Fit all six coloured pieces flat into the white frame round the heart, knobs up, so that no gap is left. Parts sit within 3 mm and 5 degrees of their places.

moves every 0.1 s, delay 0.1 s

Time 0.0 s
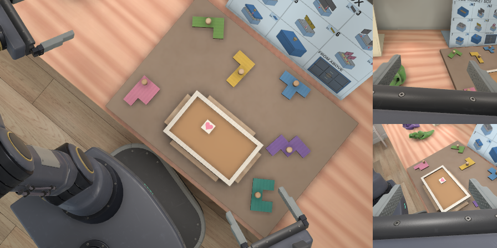C587 R536772222459550577591514539110e505715128 L434776323580539546553490416110e425710243

hold
R501501504500502500500
R503503511500504500460
R509507524500509501460
R515511537500514501460 L499499499
R521516548499520501460
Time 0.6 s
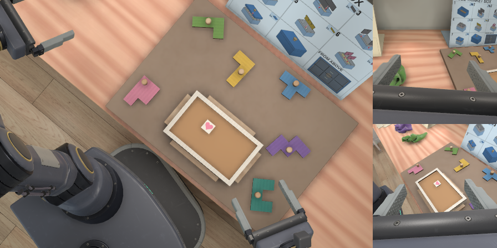C587 R539775231468549581595514529081e509715131 L434777323580539546553490416110e425710243

R526519556499524501460
R529521557499526501460
R531522555499527500460
R531522549499526499460
R531522545499526499468
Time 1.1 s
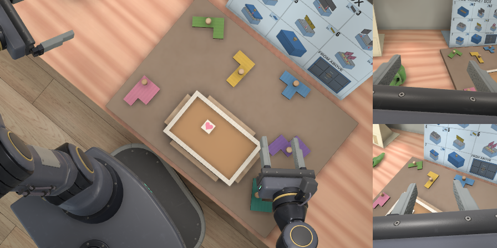C587 R552785256500551586598516490051e520715144 L434776323580539546554490416110e425710243

R530523541498527499500
R528524535498527500500
R527524530497526500500e536525536
R527523527498526500500e525523543
R522524524497526500500
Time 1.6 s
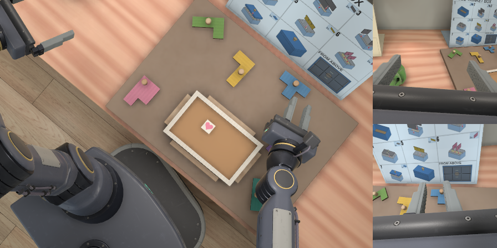C587 R567797276538555575584514447027e536724163 L434777323580539546554490416110e425710243

R520525521497526500500
R516526517496526501500
R513526513496526501500
R508526511495525501500
R505526509495525501500
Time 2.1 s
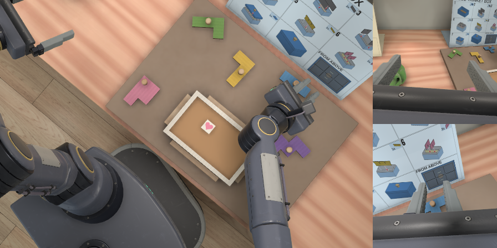C587 R577812286567561543548510413027e539737193 L434777323580539546554490416110e425710243

R500526508496525502500
R496526506496525503500
R492526505496525503500
R489525505496524503500
R487521505497521502500
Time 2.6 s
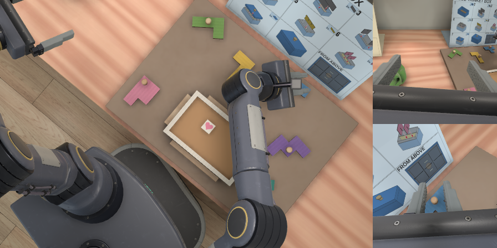C587 R574826290575566506505503400027e532754215 L434777323580539546554490416110e425710243

R486518504497518502500
R488512502498513502500
R492507501499508502500
R496503500500504501500
hold
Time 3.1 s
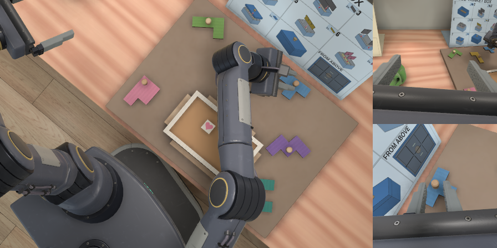C587 R569833292572569488484500401027e526766225 L434777323580539546553490416110e426710243

hold
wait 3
R501498498
hold
hold
hold
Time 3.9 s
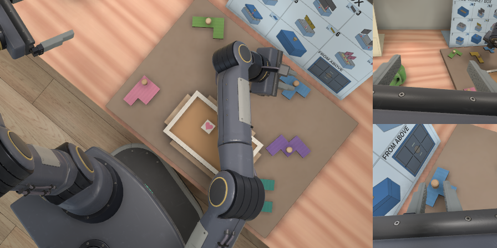C587 R569832292572569488484500401027e526766225 L434777323580539546553490416110e426710243

R503503498
R507508497
R512512497500501499500
R512513497500501499483
R508510498500500500500
R504505498
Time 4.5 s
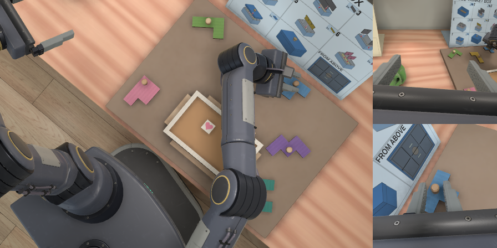C587 R574838291572568487483500402027e528770225 L434777323580539546553490416110e426710243

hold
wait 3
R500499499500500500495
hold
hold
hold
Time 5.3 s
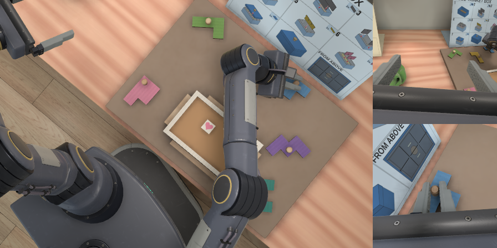C587 R574838291572568487483500401014e528770225 L434777323580539546553490416110e426710243

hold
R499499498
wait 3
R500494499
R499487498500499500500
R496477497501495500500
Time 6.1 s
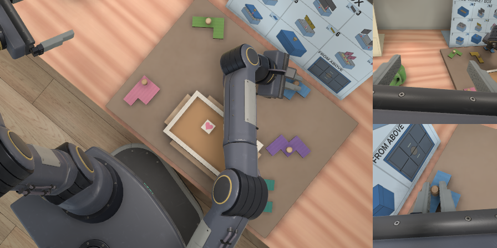C587 R574836291572568488484500401014e528768225 L434777323580539546553490416110e426710243

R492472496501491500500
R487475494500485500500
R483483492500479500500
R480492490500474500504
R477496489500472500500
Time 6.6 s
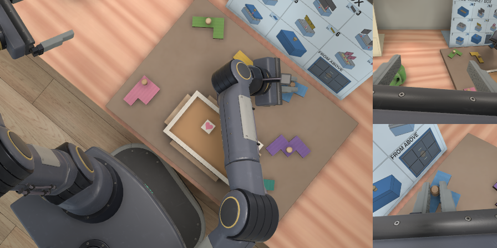C587 R567826288573568510514500401014e531750213 L434777323580539546553490416110e425710243

R475499489500471500500
R476500489500471500500
R476500489500471500500
R476500489500471500500
R476500489500472501500
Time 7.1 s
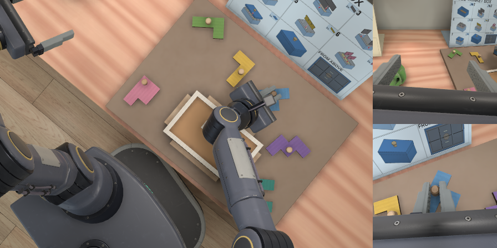C587 R555826283558567545562500421014e535737197 L434777323580539546553490416110e425710243

R476500489499472501500
R476499489500471500500
R475499489500471500500
R476500488500471500500
R476500488500472500500
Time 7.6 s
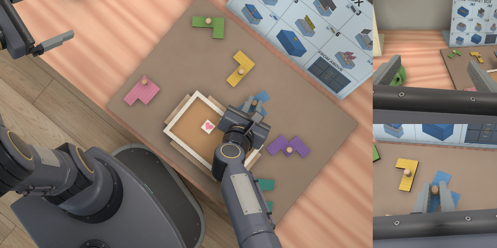C587 R542826278529568567592500461014e541733183 L434777323580539546553490416110e425710243

R475499488500471500500
R475499488500471500500
R475499488500471500500
R475499488500471501500
R475499488500471501500
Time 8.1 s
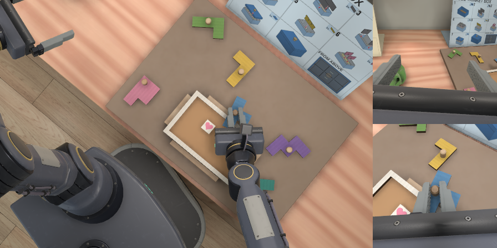C587 R529826272491568573599499512014e545733173 L434777323580539546553490416110e425710243

R475500488500471500500
R476500487500471500500
R475500487500471500500
R475499487500471500500
R474499487500471500500
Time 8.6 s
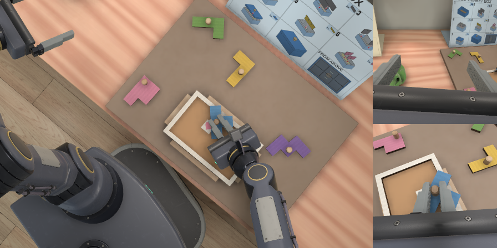C587 R517826266457568559580499560014e547734173 L434777323580539546553490416110e425710243

R475499487500472501500
R476499487500472501500e505510512
R476499486500471500500e505511515
R477500487500472500500e502510517
R479500489500476500500
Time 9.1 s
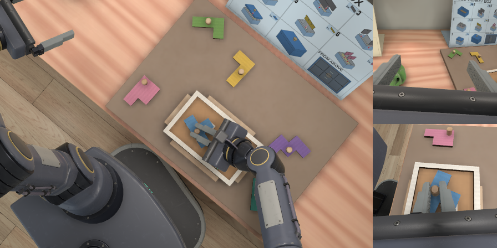C587 R504826260433568530540499591014e549739180 L434776323580539546553490416110e425710243

R483501491500481500500
R490502493500487500500
R494504496500493500500
hold
hold
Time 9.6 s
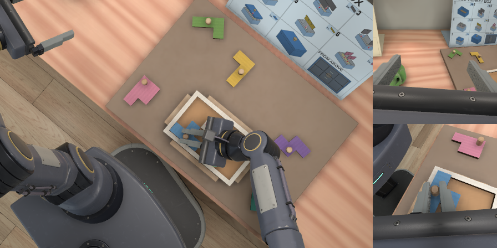C587 R499828257428568515520500598014e548741185 L434777323580539546553490416110e425710243

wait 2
R501500499
R501501499
R501503499
R500505499
R500504499
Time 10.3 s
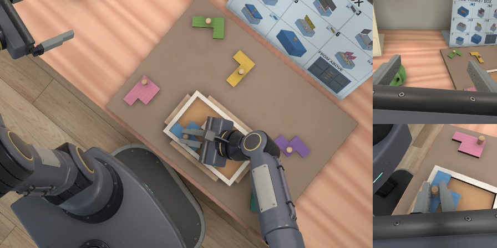C587 R500829257428568515521500598014e549742186 L434777323580539546553490416110e425710243

R499503498500499500513
hold
R498501498500500500500
R499500499
hold
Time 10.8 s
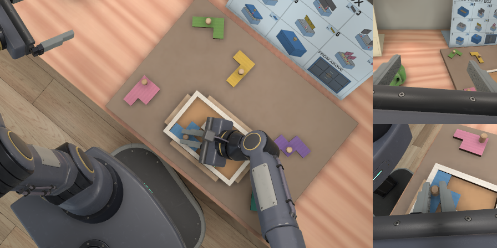C587 R499830257428568515520500598025e549743186 L434777323580539546553490416110e425710243

hold
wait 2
R499494499
R499489499
R498485500500501500500
R497484503500504500500
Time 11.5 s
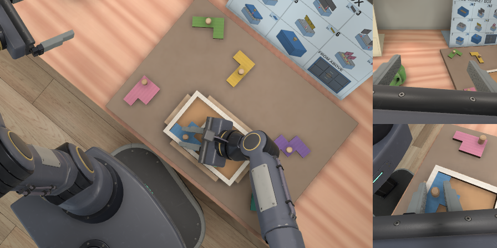C587 R499828257428568515521500598027e548741185 L434777323580539546553490416110e425710243

R493489508500509500500
R488495514500515499500
R483499521500521499500
R480500526500526499500
R479500527500527499500
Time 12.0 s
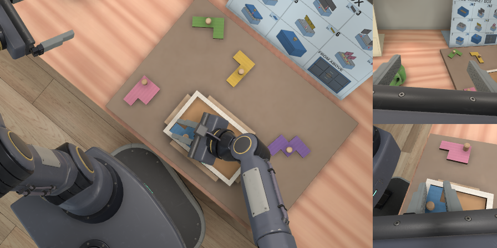C587 R494824265435569532544500590027e543736185 L434777323580539546553490416110e425710243

R479499527500528499500
R479499528500528500500
R479500528500528500500
R480505526500527500500
R480509526500527499500
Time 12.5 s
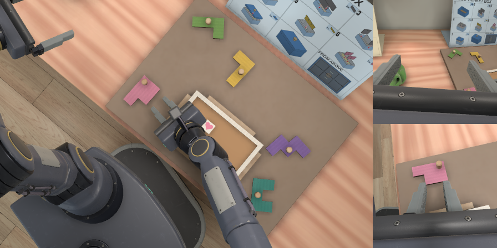C587 R483825280458570558581500558027e529731194 L434777323580539546553490416110e426710243

R483514522500524499500
R485517518500520499500
R492514511500513500500
R495509506500507500500
hold
